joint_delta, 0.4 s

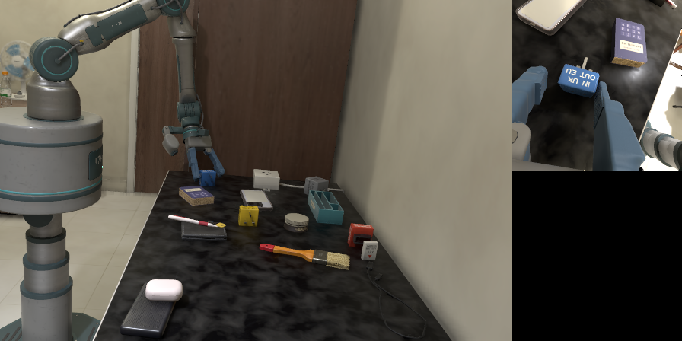R joints -27 53 119 -74 42 -12, 481 51 848, 22 -60 -77, -94 -35 0, 74. Torso joints 265. Base. Camera 540 -1467 1309, 8 96 -27, 99 -6 10

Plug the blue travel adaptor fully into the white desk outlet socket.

R501504498497496502500 B500500500
